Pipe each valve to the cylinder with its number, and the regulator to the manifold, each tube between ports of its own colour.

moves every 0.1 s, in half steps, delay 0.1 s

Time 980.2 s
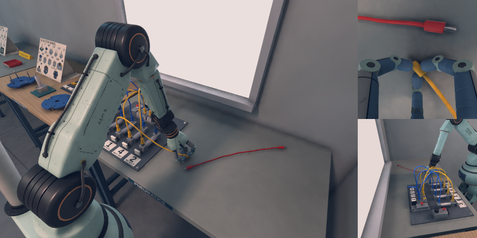C537 R506669403540592498408540504015t500484633i513507634m487507634e464533372

hold
R503496500t500502499i494498496m506498496
R503486500
R500476500t500502499i493497495m507498496
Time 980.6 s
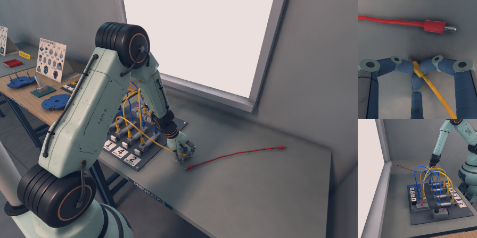C537 R506669403540592498408540504012t500485631i512506632m487506632e465533372

R499464499i492497495m508498496
R500456500t500502499i491497494m508498495
R500470500i490497494m509497495
Rt500503499i489496493m509497494
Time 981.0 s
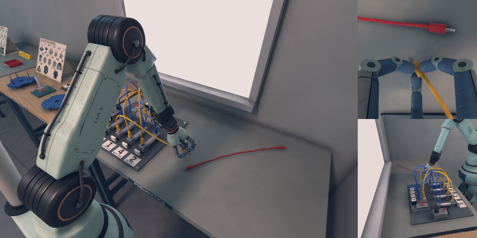C537 R506662403540592498408540504011t500487630i512506632m488505631e462528368

Rm510497494
hold
hold
R492456506506496497500
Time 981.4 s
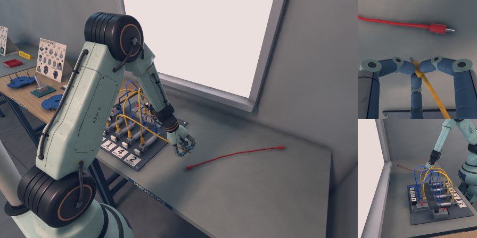C537 R506660403540592498408540504009t500488630i512505632m488505631e462527367

R485416510510488493500t500501500m511498493
R480410509504478490500
R483420509495470490500i489497492
R486422512493466490500
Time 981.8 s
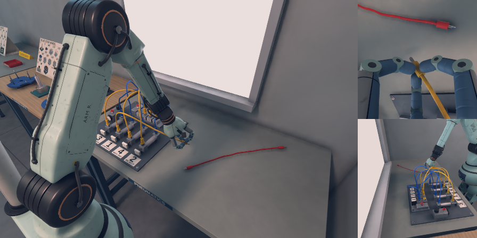C537 R504647405544590506410544497009t500488630i512505632m488505631e455518358

R488424510493464487500
R486424509493464487500i488497492
R485424510493466487500
R486424512494466486500t500501501
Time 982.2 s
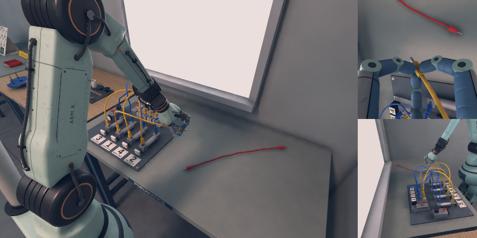C537 R501629407549586513419551471009t500488630i512505632m488505631e447510346

R486422512492466485500m512499493
R486424509492466485500t500500501
R485420510492466485500
R482424513494468483500m512498492
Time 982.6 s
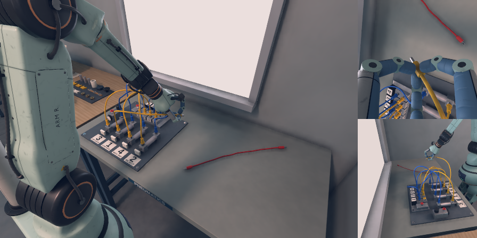C537 R498612410554581523435557449009t500488630i512506632m488505631e441505334

R479426516494466483500
R474432522492466485500
R470438526492466485500i487497491
R464450529490466485500
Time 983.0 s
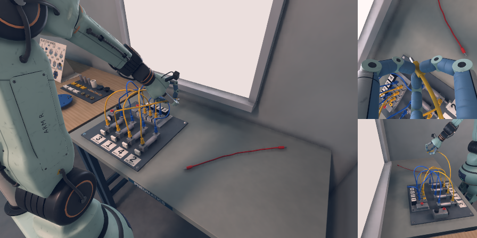C537 R493596414556576532458560432010t500487631i512506632m488505631e436503323

R461460532488466486500
R457468537490468488500m512499492
R459478535488470489500
R475488523493480493500
